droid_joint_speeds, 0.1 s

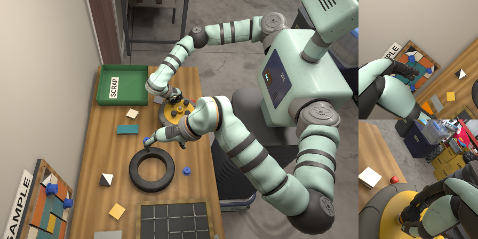R joints 72 26 -78 65 151 -138 -95, 423 -119 1010, 0 -1 -100, -92 -38 0, 24, tips 13 20 105, 20 57 106, 5 56 105. L joints 78 79 -51 109 108 -97 79, 487 279 1310, 0 0 -100, -100 0 0, 81, tips 13 10 103, 20 -89 104, 5 -89 105. Torso joints 409. Base. Camera 523 581 1898, -11 -55 -83, -99 7 9

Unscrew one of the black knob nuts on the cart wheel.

[-0.10, 0.20, 0.14, -0.09, 0.07, 0.64, 0.57, 0.65, 0.000, 0.000, 0.000, 0.001, 0.014, 0.000, 0.000, 0.011, 0.001, 0.00, 0.00, 0.00, 0.00, 0.00, 0.00, 0.00, 0.00, 0.000, 0.000, 0.000, 0.000, 0.000, 0.000, 0.000, 0.000, 0.000, 0.000, 0.000, 0.000, 0.00]
